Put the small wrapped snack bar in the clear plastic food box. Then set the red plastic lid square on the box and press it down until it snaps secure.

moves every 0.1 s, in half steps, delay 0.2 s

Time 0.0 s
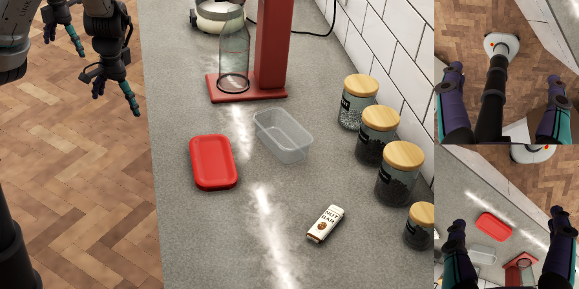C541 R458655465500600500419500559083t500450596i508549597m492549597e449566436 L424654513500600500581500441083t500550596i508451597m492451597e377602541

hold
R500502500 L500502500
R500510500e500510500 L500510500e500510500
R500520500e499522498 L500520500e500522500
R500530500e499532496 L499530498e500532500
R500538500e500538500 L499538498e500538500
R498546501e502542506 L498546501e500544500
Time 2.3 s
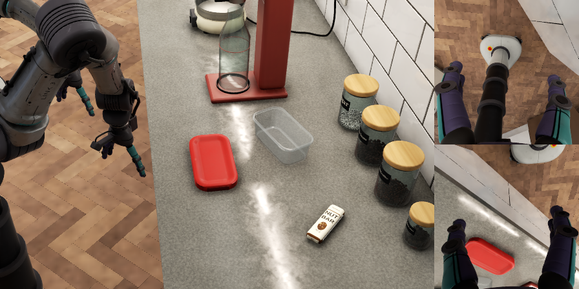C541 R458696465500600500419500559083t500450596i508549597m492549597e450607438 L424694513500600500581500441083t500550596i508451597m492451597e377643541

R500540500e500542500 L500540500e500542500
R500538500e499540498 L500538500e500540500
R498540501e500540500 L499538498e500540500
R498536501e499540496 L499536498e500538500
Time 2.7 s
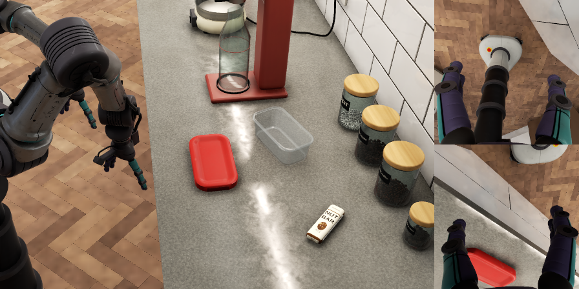C541 R458705465500600500419500559083t500450596i508549597m492549597e450616438 L424703513500600500581500441083t500550596i508451597m492451597e377652541

R500528500e494538487 L498528501e498534501
R500518500e494528487 L498518501e498524501
hold
L500502500
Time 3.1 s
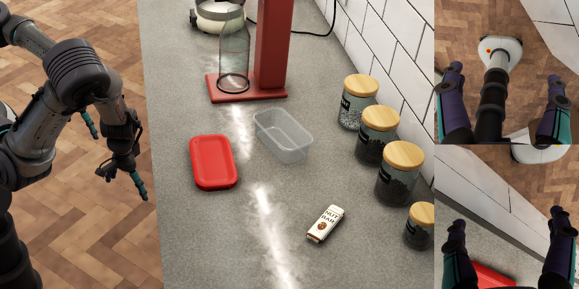C541 R458712465500600500419500559083t500450596i508549597m492549597e449623436 L424710513500600500581500441083t500550596i508451597m492451597e376659541

hold
hold
hold
R512492507500520500500t500503500i500497500m500497500
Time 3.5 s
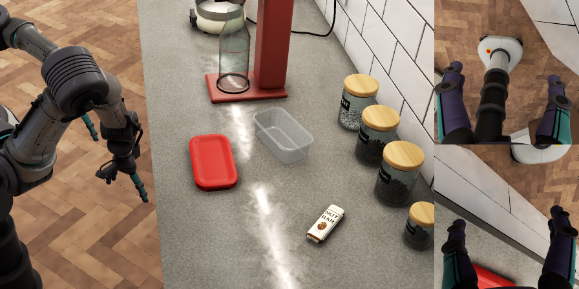C541 R458713465500600500419500559083t500450596i508549597m492549597e449623436 L424711513500600500581500441083t500550596i508451597m492451597e376659541

R527484516500542500500t500506500i500494500m500494500
R537476521500560500500t500509500i500491500m500491500
R542472526500570500500t500510500i500490500m500490500
R547474527500576500500t500510500i500489500m500489500
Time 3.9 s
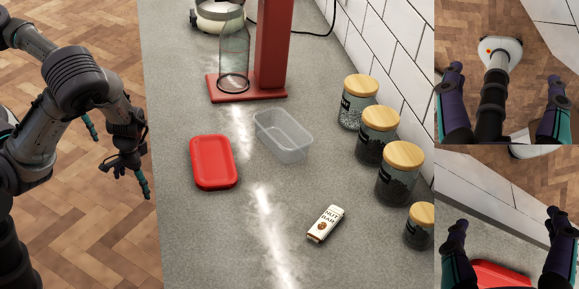C541 R461710468500600500433500574078t500455596i508544597m492544597e449623436 L424711513500600500581500441083t500550596i508451597m492451597e377659541

R547476529500576500500t500508500i500489500m500489500
R544482525500576500500t500506500i500489500m500489500
R541490522500576500500t500505500i500489500m500489500
R541496522500576500500t500506500i500489500m500489500
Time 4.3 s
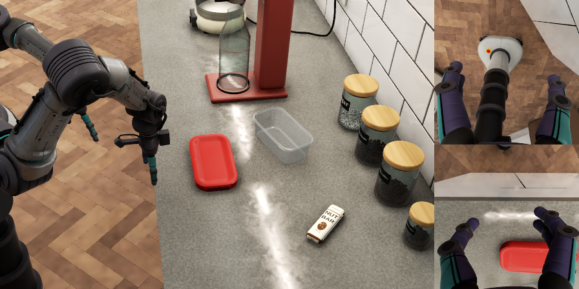C541 R471705474500600500482500598054t500466596i508531597m492531597e449623440 L424711513500600500581500441083t500550596i508451597m492451597e377659541

R541498522500576500500t500507500i500495500m500495500
R541500520500576500500t500508499i500496499m500496499
R541500520500576500500t500508499
R541500520499576498500t500502499i500494499m500494499
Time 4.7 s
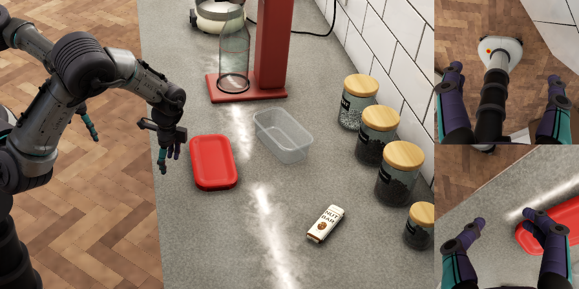C541 R480704478499600500538501592037t500473597i508521597m492521597e450624448 L424711513500600500581500441083t500550596i508451597m492451597e377659541

R539502521499576498500t500514496i500486496m500486496
R539502523502576499500t500502500i500500501m500500501
R541502520502576499500i500504501m500504501
R543502520502576499500t500496502
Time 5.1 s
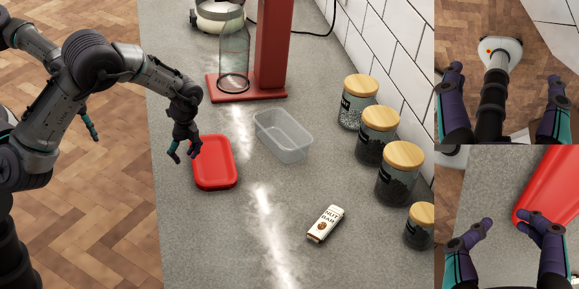C541 R489704483500600500582500557018t500483594i508513595m492513595e451628457 L424711513500600500581500441083t500550596i508451597m492451597e377659541

R543502522501576498500
R543504522503576497500
R545504521505576497500
R545506521507576494500
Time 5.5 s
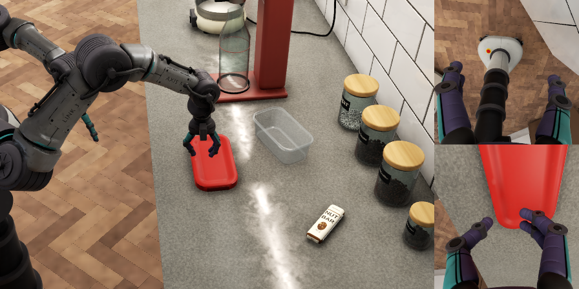C541 R498705488501600501600499504027t500480596i508519597m492519597e454634465 L424711513500600500581500441083t500550596i508451597m492451597e377659541

R544506519505576495500
R545504521505576495500
R545506521505576497500
R543506520507574496500
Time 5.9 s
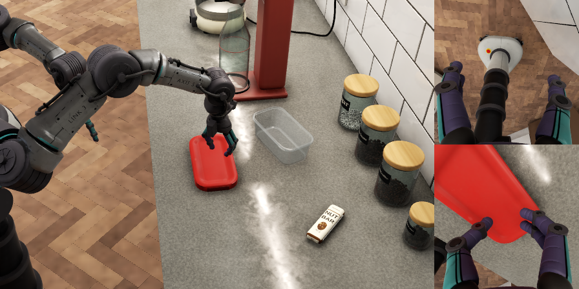C541 R508706492506600503586497449028t500480596i508519597m492519597e457642471 L424711513500600500581500441083t500550596i508451597m492451597e377659541

R540504518505570495500
R533504516503558495500
R524502512503542497500
R514500507504522499500
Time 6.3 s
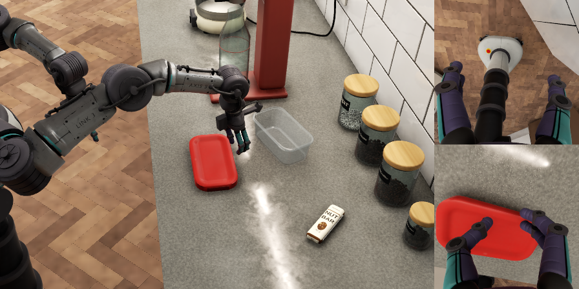C541 R517707497511599502549497413028t500480596i508519597m492519597e461653474 L424711513500600500581500441083t500550596i508451597m492451597e377659541

R504500501
hold
hold
R500522500
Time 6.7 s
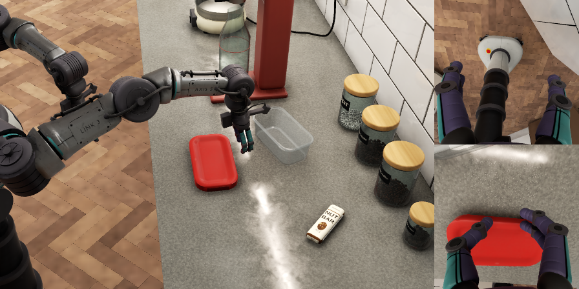C541 R519708498512599502536498407028t500480596i508519597m492519597e464659473 L424711513500600500581500441083t500550596i508451597m492451597e377659541

R498544501
R490550501
R479542499
R462524496
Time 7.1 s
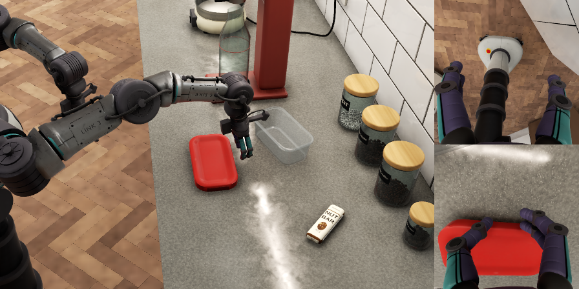C541 R518715498512599502536498407028t500480596i508519597m492519597e464661475 L424711513500600500581500441083t500550596i508451597m492451597e377659541

R448508493
R446500492
R452498492
R471500493
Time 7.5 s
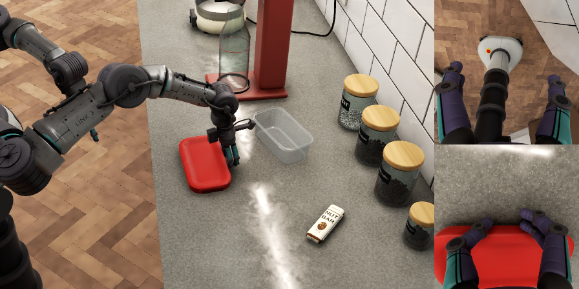C541 R510718497512599503536498407028t500480596i508519597m492519597e459654478 L424711513500600500581500441083t500550596i508451597m492451597e377659541

hold
hold
hold
R504476501
R513452501499500498500
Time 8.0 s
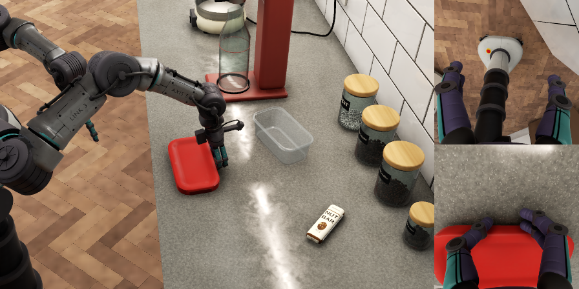C541 R505718496512599503536498407028t500480596i508519597m492519597e455648479 L424711513500600500581500441083t500550596i508451597m492451597e377659541

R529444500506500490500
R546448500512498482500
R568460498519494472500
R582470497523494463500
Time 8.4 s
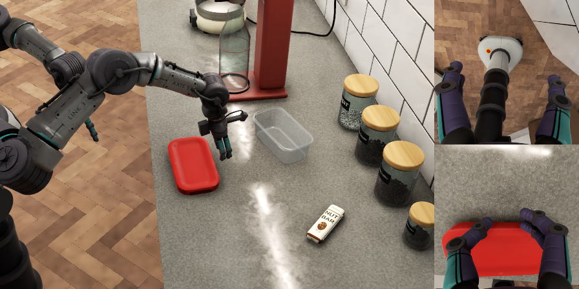C541 R510709496516598505536499407028t500480596i508519597m492519597e455645476 L424711513500600500581500441083t500550596i508451597m492451597e377659541

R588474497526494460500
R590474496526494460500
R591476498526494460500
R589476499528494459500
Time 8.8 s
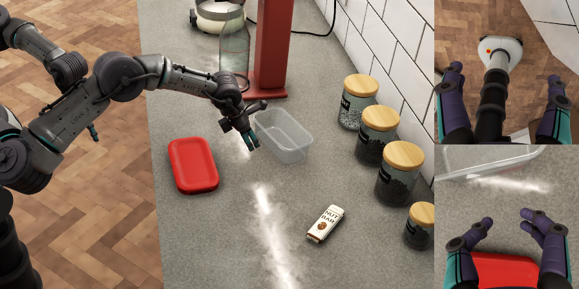C541 R525703496537590521540504409028t500480596i508519597m492519597e460646471 L424711513500600500581500441083t500550596i508451597m492451597e377659541

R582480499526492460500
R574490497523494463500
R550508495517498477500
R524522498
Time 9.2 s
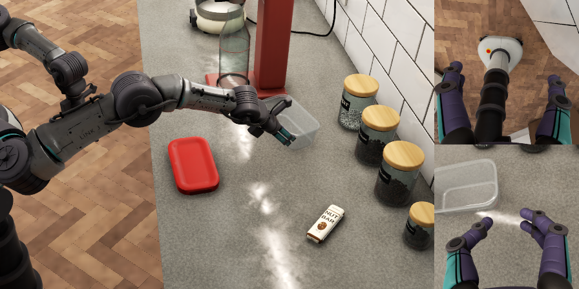C541 R545698497560570540547509412028t500480596i508519597m492519597e468653462 L424711513500600500581500441083t500550596i508451597m492451597e377659541

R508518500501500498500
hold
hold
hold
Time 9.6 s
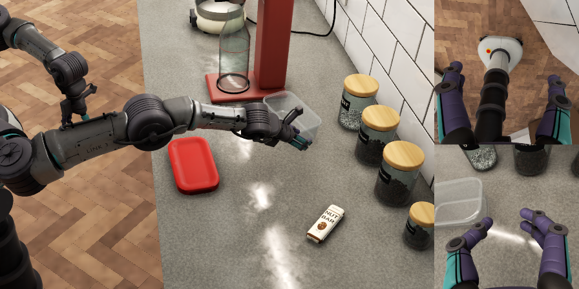C541 R552701496566560545549510413028t500480596i508519597m492519597e472663459 L424711513500600500581500441083t500550596i508451597m492451597e377659541

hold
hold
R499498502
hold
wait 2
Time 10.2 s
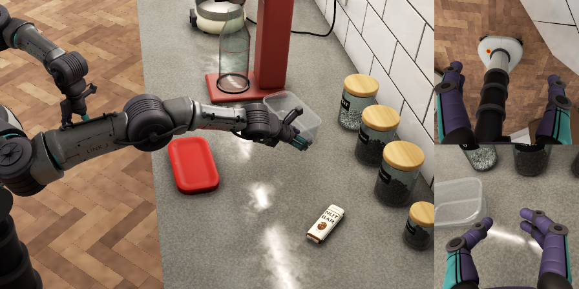C541 R552701496566560545549511413028t500480596i508519597m492519597e472662459 L424711513500600500581500441083t500550596i508451597m492451597e377659541

R494500508487490491500
R488500516474482480500
R483498523464474473500
R480498526456470466500
R481498528455468464500
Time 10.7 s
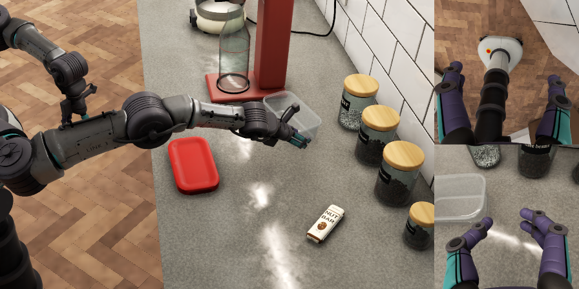C541 R550701499568559543557495418028t500480596i508519597m492519597e471660461 L424711513500600500581500441083t500550596i508451597m492451597e377659541

R481500528455468464500
R481502530453468465500
R483504529453468465500
R484504531453468465500
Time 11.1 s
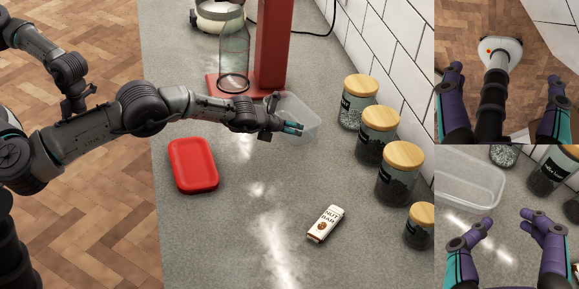C541 R547701504573555541567459438028t500480596i508519597m492519597e469657463 L424711513500600500581500441083t500550596i508451597m492451597e377659541

R486506531453468465500
R487508530453468463500
R488510532455468464500
R489510530458470468500
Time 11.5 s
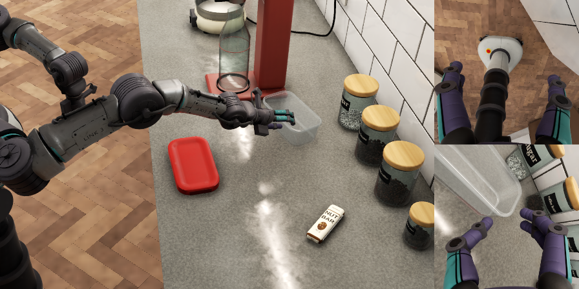C541 R543702511577549541560422480028t500480596i508519597m492519597e466657470 L424711513500600500581500441083t500550596i508451597m492451597e377659541

R492510525461474471500
R497514519474482480500
R502520516487490489500
R507526511495496495500
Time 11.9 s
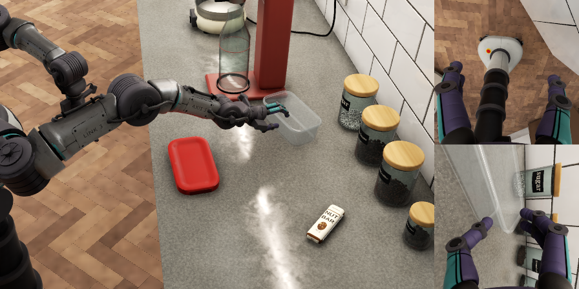C541 R541704517579543543540410516028t500480596i508519597m492519597e464662475 L424711513500600500581500441083t500550596i508451597m492451597e377659541

R512528507
R514528507
R512528507
R507518504
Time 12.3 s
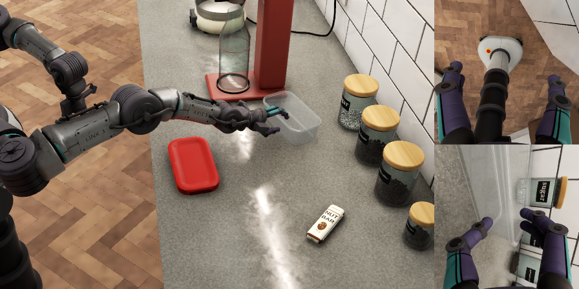C541 R543709520579542544537409521028t500480596i508519597m492519597e465668475 L424711513500600500581500441083t500550596i508451597m492451597e377659541

hold
hold
hold
hold
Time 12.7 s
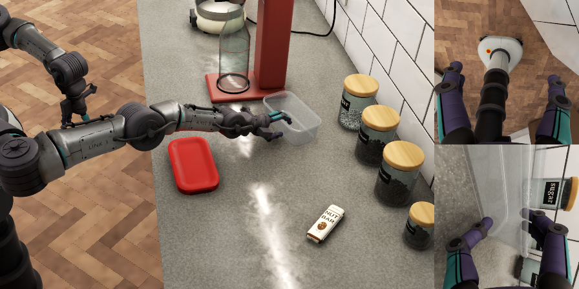C541 R544713521579542544537409520028t500480596i508519597m492519597e465677474 L424711513500600500581500441083t500550596i508451597m492451597e377659541

hold
R499498498
hold
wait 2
Rt500504500i500497500m500497500
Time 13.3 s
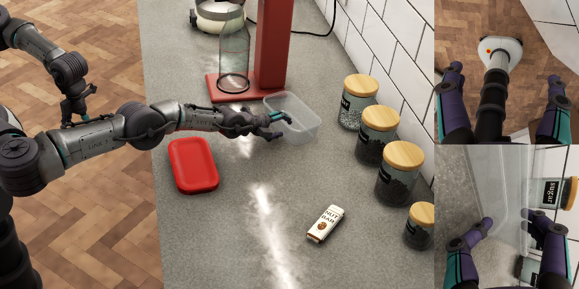C541 R544713520579542544537409520028t500480596i508519597m492519597e466676474 L424711513500600500581500441083t500550596i508451597m492451597e377659541

R499498498499500502500t500505500i500495500m500495500
R494496493493500512500t500505500
R485496490485500523500t500505500i500495500m500495500
R475498486480502534500t500505500i500495500m500495500
R468498482478506543500t500505500i500495500m500495500
R463496477477512546500t500505500i500501500m500495500
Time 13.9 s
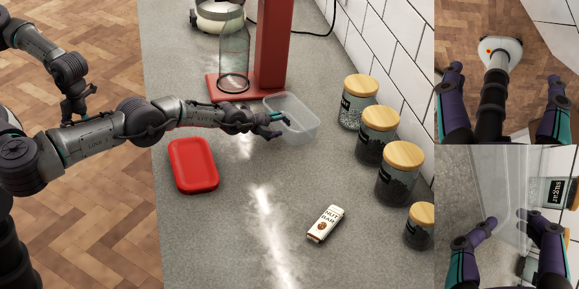C541 R543713519575551542545414525018t500485596i508515597m492514597e466673474 L424711513500600500581500441083t500550596i508451597m492451597e377659541

R458494474479516545500t500505500i500502500m500495500
R455496473482520542500t500505500m500495500
R455496473486522539500t500505500m500495500
R457498472488522539500t500505500m500494500
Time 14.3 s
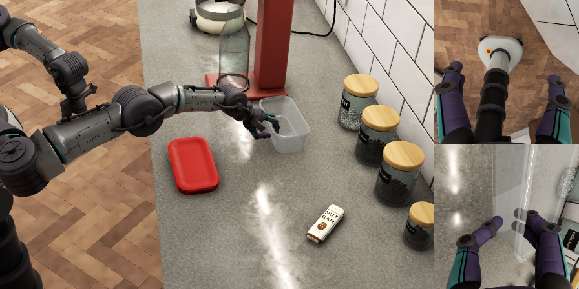C541 R535713514557578526571438532009t500491596i508514597m492509597e465666474 L424711513500600500581500441083t500550596i508451597m492451597e377659541

R457498472489522536500t500501499i500498499m500498499
R457498470489522536500t500505497i500495498m500495497
R457498470492522533500t500508495i500492497m500492495
R457500472496522524500t500510495i500492498m500491496
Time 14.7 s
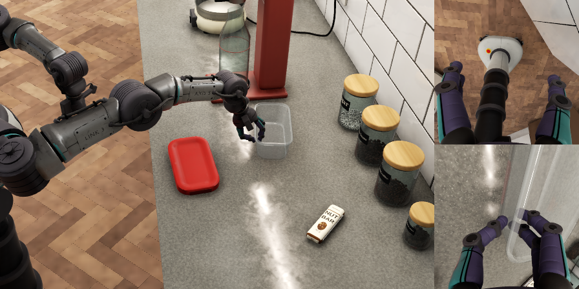C541 R526712508535593510590464524003t500496596i508514597m492506598e464663474 L424711513500600500581500441083t500550596i508451597m492451597e377659541

R458500474498522515500t500509495
R460498475500520506500i500495499
R465498478499516502500
R478498487500510500500m500491496
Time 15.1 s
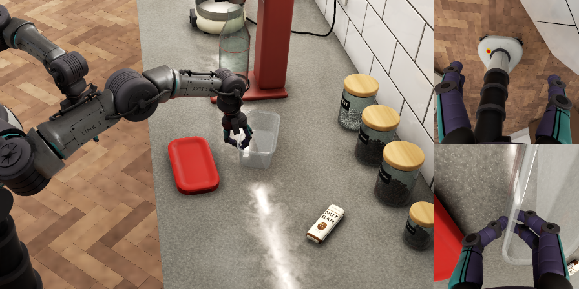C541 R517712502518598502598482510000t500497595i508510596m492505597e463655473 L424711513500600500581500441083t500550596i508451597m492451597e377659541

R493500496
R499500498
hold
R500498500500498500500
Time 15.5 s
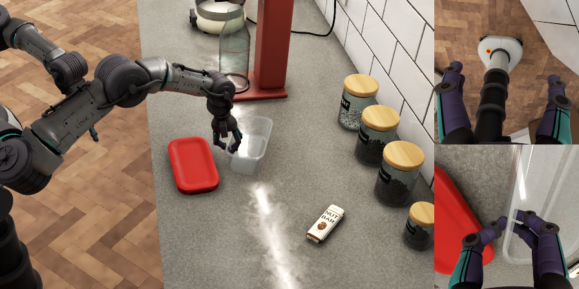C541 R512712499518598501598482502000t500497595i508510596m492505597e460649473 L424711513500600500581500441083t500550596i508451597m492451597e377659541

R499498498500490500500
R500500494500480500500
R500500492500472500500
R498500492500470500500i500494498
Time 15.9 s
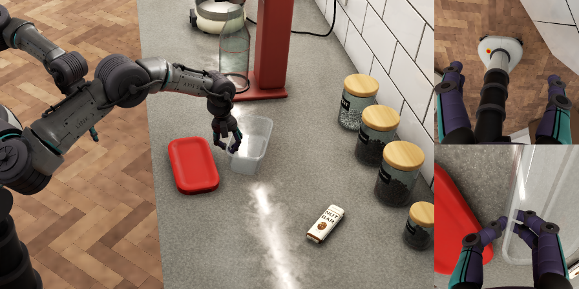C541 R512712499518598501598482505000t500497595i508510596m492505597e460648473 L424711513500600500581500441083t500550596i508451597m492451597e377659541

R498498492500474500500
R498498494500482500500
R499500498500490500500
hold
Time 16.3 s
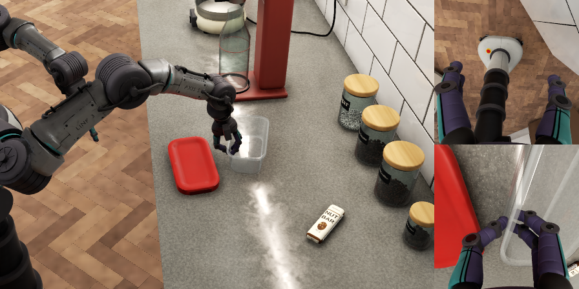C541 R512712497517598505595482524000t500497595i508510596m492505597e461646470 L424711513500600500581500441083t500550596i508451597m492451597e377659541

hold
R499498498t500506497i500495498m500494497
R499496498t500502499i500498499m500498499
Rt500499500i500501500m500501500
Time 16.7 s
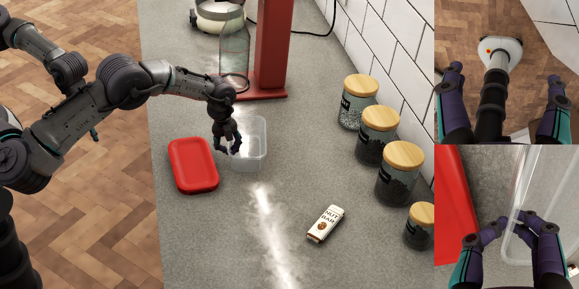C541 R512712497517598505594482528000t500497595i508510596m492505597e461646469 L424711513500600500581500441083t500550596i508451597m492451597e377659541

R498492501
R496474499i500501500m500501500
R493454496t500499500i500502500m500501500
R497446488504506499500t500497500i500503500m500503500
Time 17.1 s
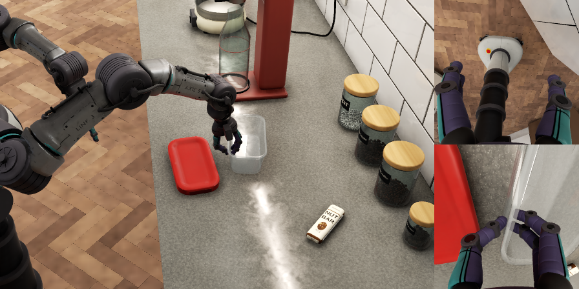C541 R511711497517598505594483528002t500495596i508511596m492506597e460645468 L424711513500600500581500441083t500550596i508451597m492451597e377659541

R506450478510512497500t500490500i500508500m500507500
R533472452522526496500t500487500i500512500m500511500
R555494429534540495500t500487500i500512500m500512500
R569504417542548493500t500488500i500512500m500513500
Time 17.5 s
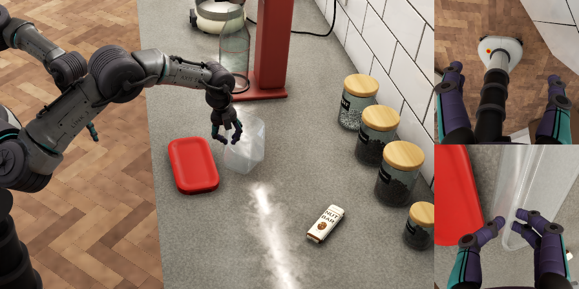C541 R512702495518598508595481524009t500491596i508515596m492509597e459639465 L424711513500600500581500441083t500550596i508451597m492451597e377659541

R571506417543550490500t500488500i500511500m500512500
R569506417541550491500t500488500i500511500m500512500
R571506417542550493500t500489500i500510500m500511500
R571506417542550493500t500493500i500506500
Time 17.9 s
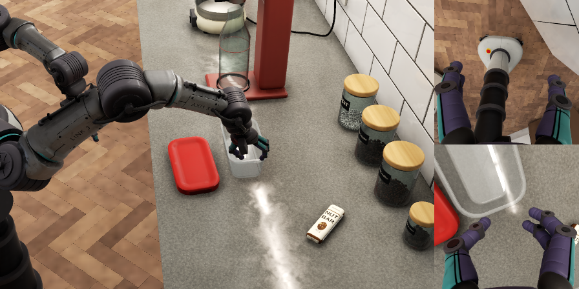C541 R525701479528592528596475485039t500476596i508529597m492523597e465640449 L424711513500600500581500441083t500550596i508451597m492451597e377659541

R571506417541550491500i500502500
R569504419543550490500i500499500
R568506422541550491500i500498500
R564514429539548492500i500497500
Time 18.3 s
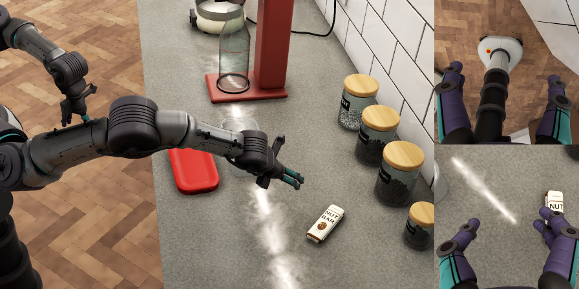C541 R543702459549577541578483440059t500465596i508538597m492534597e471651431 L424711513500600500581500441083t500550596i508451597m492451597e377659541

R554524438535540493500i500497500
R534534458522524496500
R515538479
R503524495500502500500
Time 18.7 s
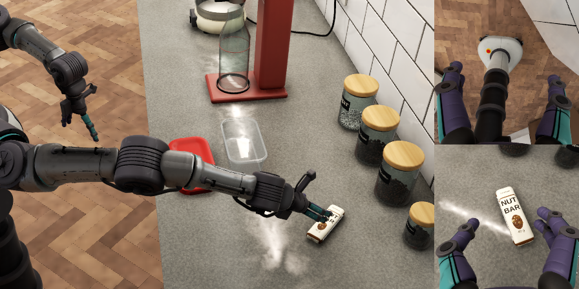C541 R556706444566562542554499416058t500465596i508535597m492534597e474665426 L424711513500600500581500441083t500550596i508451597m492451597e377659541

R500508500
hold
hold
hold
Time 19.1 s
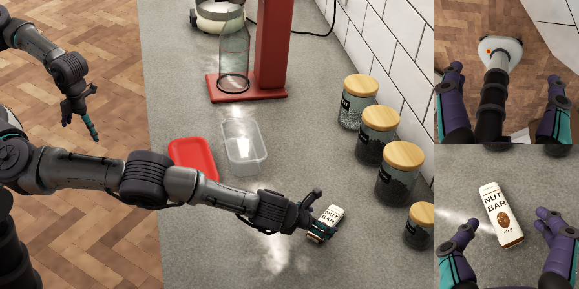C541 R557711443567562541552500415058t500465596i508534597m492534597e475668427 L424711513500600500581500441083t500550596i508451597m492451597e377659541

hold
R499500502
hold
hold
hold
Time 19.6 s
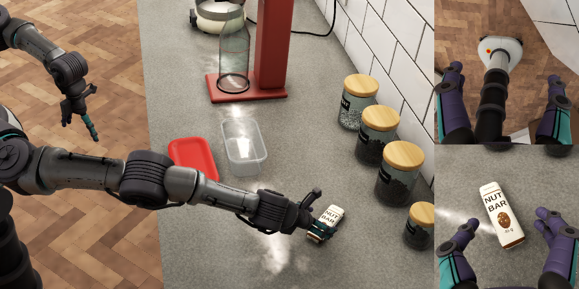C541 R557711443567562541553500415058t500465596i508534597m492534597e475668427 L424711513500600500581500441083t500550596i508451597m492451597e377659541

R500516500
R500532500
R500538500
R498534501
R498520499
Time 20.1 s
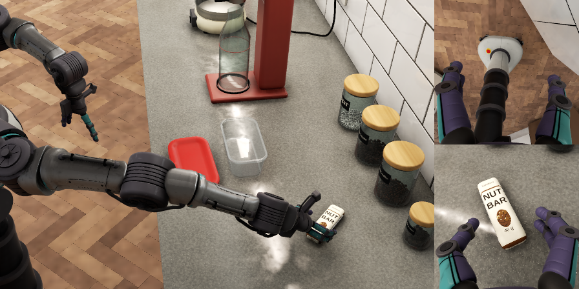C541 R557714443567562541553500415058t500465596i508534597m492534597e475671428 L424711513500600500581500441083t500550596i508451597m492451597e377659541

hold
hold
hold
Rt500503500i500496500m500497500
